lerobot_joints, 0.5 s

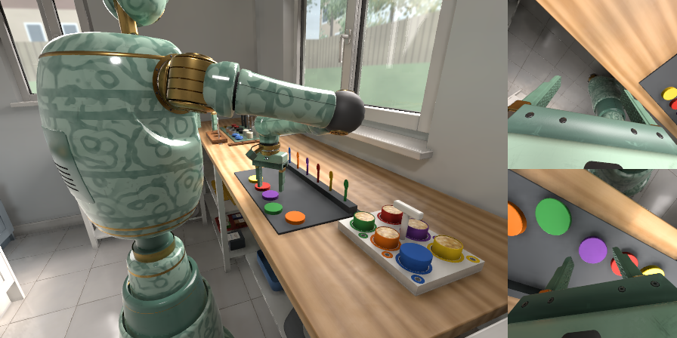R joints 78 50 -99 125 96 -94 97, 349 -196 52, 0 0 -100, -17 99 0, 72. L joints 77 52 -66 104 126 -126 93, 469 279 188, 0 0 -100, 0 -100 0, 110. Torso joints 371. Base. Camera -270 -686 419, 69 63 -36, 66 -75 -4
{"right_j1.pos": 77.8, "right_j2.pos": 50.2, "right_j3.pos": -99.1, "right_j4.pos": 124.9, "right_j5.pos": 95.6, "right_j6.pos": -94.0, "right_j7.pos": 96.6, "right_grip.pos": 66, "left_j1.pos": 77.1, "left_j2.pos": 52.1, "left_j3.pos": -66.4, "left_j4.pos": 103.8, "left_j5.pos": 125.7, "left_j6.pos": -126.3, "left_j7.pos": 93.1, "left_grip.pos": 100, "t1.pos": 370.8, "forward.pos": 0.0, "left.pos": 0.0, "turn_left.pos": 0.0}

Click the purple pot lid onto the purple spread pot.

{"right_j1.pos": 75.8, "right_j2.pos": 49.6, "right_j3.pos": -99.3, "right_j4.pos": 123.3, "right_j5.pos": 93.1, "right_j6.pos": -92.5, "right_j7.pos": 95.5, "right_grip.pos": 66, "left_j1.pos": 77.1, "left_j2.pos": 52.2, "left_j3.pos": -66.4, "left_j4.pos": 103.8, "left_j5.pos": 125.7, "left_j6.pos": -126.3, "left_j7.pos": 93.1, "left_grip.pos": 100, "t1.pos": 370.8, "forward.pos": 0.0, "left.pos": 0.0, "turn_left.pos": 0.0}
